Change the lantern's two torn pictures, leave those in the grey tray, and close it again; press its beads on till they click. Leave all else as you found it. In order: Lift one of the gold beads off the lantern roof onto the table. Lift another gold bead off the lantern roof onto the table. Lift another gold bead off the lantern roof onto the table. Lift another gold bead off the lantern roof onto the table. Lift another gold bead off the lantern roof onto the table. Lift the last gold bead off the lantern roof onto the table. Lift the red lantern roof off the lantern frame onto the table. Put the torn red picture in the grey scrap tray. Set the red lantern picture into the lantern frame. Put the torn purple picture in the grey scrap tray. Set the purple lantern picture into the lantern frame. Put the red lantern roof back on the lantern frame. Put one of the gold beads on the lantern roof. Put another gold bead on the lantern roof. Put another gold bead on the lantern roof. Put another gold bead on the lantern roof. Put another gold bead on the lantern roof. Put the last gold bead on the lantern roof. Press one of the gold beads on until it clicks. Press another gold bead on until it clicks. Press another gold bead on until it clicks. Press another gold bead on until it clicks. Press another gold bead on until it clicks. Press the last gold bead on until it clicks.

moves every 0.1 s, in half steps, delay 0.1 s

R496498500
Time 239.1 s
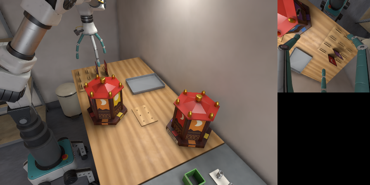C538 R433609469500600500452500588175t500404700i583548700m417548700e439512383

R498500500
hold
Re504496503
hold
Re503486506
Re503482508
R496500502e503478508
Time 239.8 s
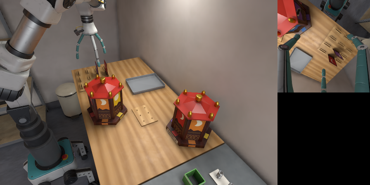C538 R433609469500600500452500588175t500404700i583548700m417548700e439510383

Re503476510
Re503474510
Re505472511
R498500500e505470511
Re506470513
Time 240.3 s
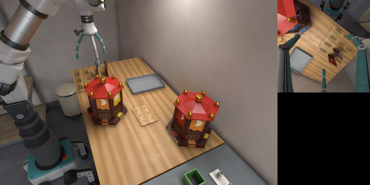C538 R433609469500600500452500588175t500404700i583548700m417548700e439505385

Re506470513
Re508470513
Re508470515
Re508468515
Re508468515
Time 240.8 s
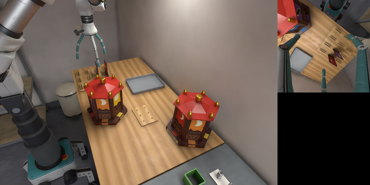C538 R433609469500600500452500588175t500404700i583548700m417548700e440497389

Re508468517
R496498500e508470517
Re508470517
Re508472517
Re508472517
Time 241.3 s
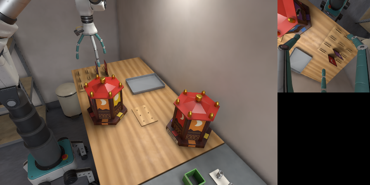C538 R433609469500600500452500588175t500404700i583548700m417548700e441491392

R498498500e508476515
Re508480513
Re507484511
Re507488507
R496496500e507490505
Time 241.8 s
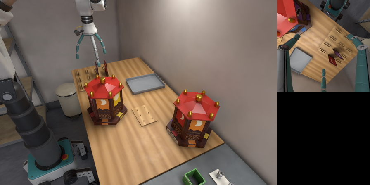C538 R433609469500600500452500588175t500404700i583548700m417548700e442485396

hold
hold
hold
hold
R503490488500486500500t500503500i497499500m503499500
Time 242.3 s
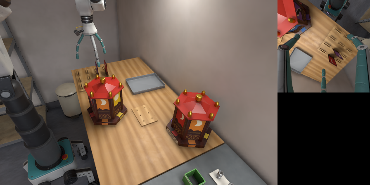C538 R433609469500600500452500588175t500404700i583548700m417548700e443484397

R507484473500472500500t500509500i492496500m508496500
R510480463500464500500t500512500i490494500m510494500e528508450
R509480459500462500500t500511500i491494500m509494500e537518441
R509482459500462500500t500511500i491494500m509494500e543530438
R511484458500464498500t500511500i490495500m510494500e541534437
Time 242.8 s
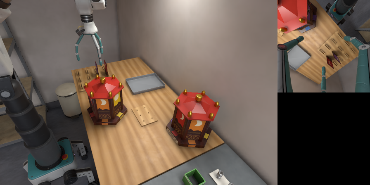C538 R435606463500600500435500576152t500418700i572541700m428541700e446485390

R511484458500466498500t500511500i490495500m510495500e533526440
R511482458500468498500t500511500i490495500m510495500
R509482459498468500500t500511500i491494500m510495500
R509484459498466500500t500511500i491494500m509494500
R511484458498466500500t500511500i490494500m510494500
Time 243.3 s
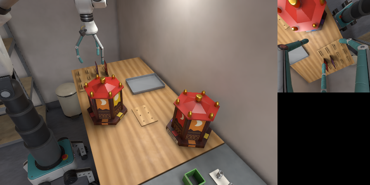C538 R438603454500600500419500558117t500436700i556533700m444533700e452489377

R509484459500466500500t500511500i490494500m510494500
R509484459500468500500t500511500i490494500m510494500
R511486458500468498500t500512500i490494500m510494500
R511488458500466498500t500512500i490494500m510494500e513520442
R511488456498466500500t500512500i490494500m510494500e517532440
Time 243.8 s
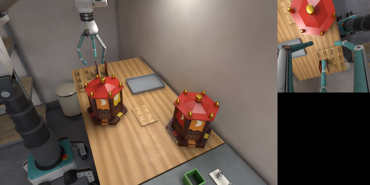C538 R441600444500600500406500534077t500456700i539522700m461522700e455491364

R511490456498464500500t500512500i489494500m511494500e517536438
R511494456498464500500t500512500i489494500m511494500
R511500458500464498500t500501500i494497500m505497500
R508508463500466500500t500512497i485492496m515491496
R505522473500474500500t500503500i498499500m502499500
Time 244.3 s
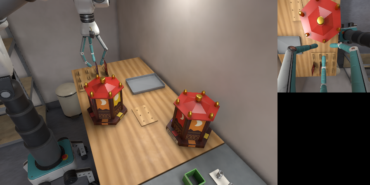C538 R444600435500600500400500509047t500469699i525514699m475514699e457497352

R502530484t500509498i490494497m510494497
R499526494t500522493i473484490m526485490
Rt500499501i502501501m498501501
hold
Rt500485505
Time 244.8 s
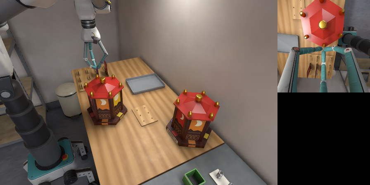C538 R444604433500600500400500502015t500483697i511506696m489506696e458499351

hold
Ri501501500
hold
hold
R494496503
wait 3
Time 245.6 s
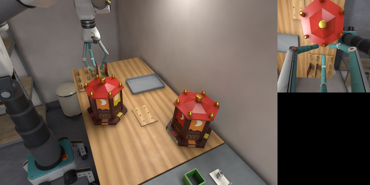C538 R444604433500600500400500502040t500474700i523513699m477513699e458499351

hold
R498512500t500506500i496498500m504498500
R498526500
R498542500t500506500i496498500m504498500
R498548500t500506500i496497500m504498500
R498548500t500506500i496497500m504498500
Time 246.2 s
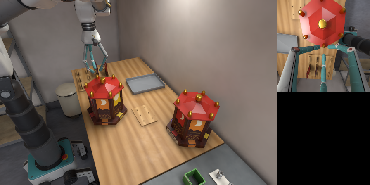C538 R444609433500600500400500502030t500480700i519511699m481511699e459502353

R498544500t500506500i496498500m504498500e516542500
R498534500t500506500i496498500m504498500e515540494
R498526500t500506500i496498500m504498500
R498514500t500501500i496498500m504498500
Ri496498500m504497500
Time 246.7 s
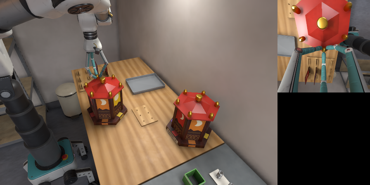C538 R445617433500600500400500502016t500488700i513508699m486508699e462508354

Rt500502499i500499500m501500500
R496500500t500510497i493496497m507496497
Rt500516495i486492494m515492494
Rt500519493i480489491m521488491
Ri480488491m520489491
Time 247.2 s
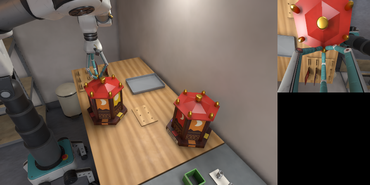C538 R445618433500600500400500502011t500490699i511507699m489506699e462508354

hold
R494496501
R494492501
R494486501
R494480501
R496474500
R496470500t500514495i484488493m516492494
Rt500511496i487490494m513494495
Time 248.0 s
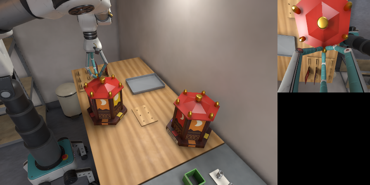C538 R444615433500600500400500502010t500491699i511507699m489506699e461507353

R498490500
hold
Ri485491494
hold
hold
R500466496t500510497i487493495m510493496
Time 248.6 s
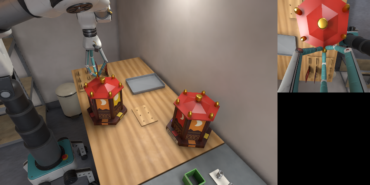C538 R444613433500600500400500502011t500491699i512506699m490507699e461507352

R502436484t500509497i488493495m509494496
R513422458t500508498i489494496m508494497
R522432429i490494496m508495497
R532458401498502500500t500507498e471508377
R538484385
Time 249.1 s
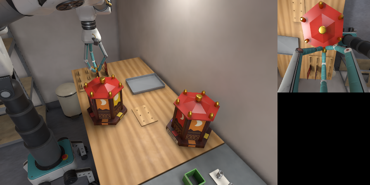C538 R447602425500600500400500502012t500490700i512507699m489507699e457504337

R542510378m507495497e467560359
R541526376m507496497e461576362
R542540378e456588368
R540548382i491494497e449592377
R538556385e442588388
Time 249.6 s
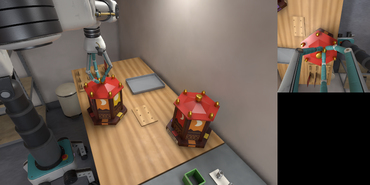C538 R456604401500600500400500503012t500490700i512507699m489507699e451515315

R539560387e435576397
R537566389e430570406
R537570393e432570418
R536576395e431564428
R536580397
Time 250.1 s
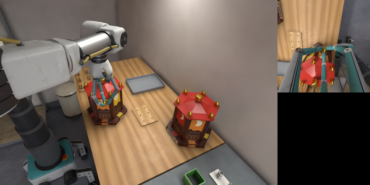C538 R465618377500600500400500503012t500490700i512507699m489507699e438531294

R534584401500500498500
R531590404
R529596410
R528600416
R526606428
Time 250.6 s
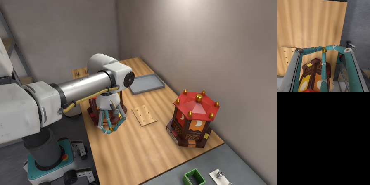C538 R472637356500600500400500503012t500490700i512507699m489507699e427540284

R519610439
R513600458t501506498i490494496m506496498
R505584477
R501558492t501507497i489493495m508495497
R498538498t501506498i490494496m506496498
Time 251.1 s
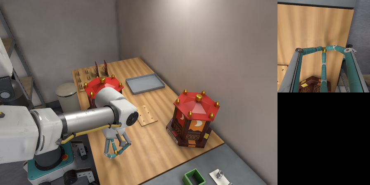C538 R477658345500600500400500503012t500490700i512507699m489507699e427542284

hold
hold
hold
hold
Rt500505498i493496497m505497498
Rt500502499i498499499m502499499
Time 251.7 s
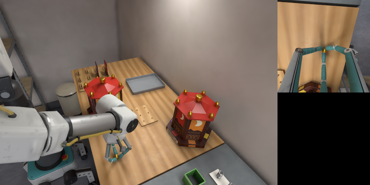C538 R477664344500600500400500503012t500490700i511507699m488507699e429543286

Rt500499500i501500500m499500500
Rt500498500i501500500m499501500
R498494502t500498500i501501500m498501500
R498486502t500498500i502501500m498501500
R496458502t500493500i505503500m495503500
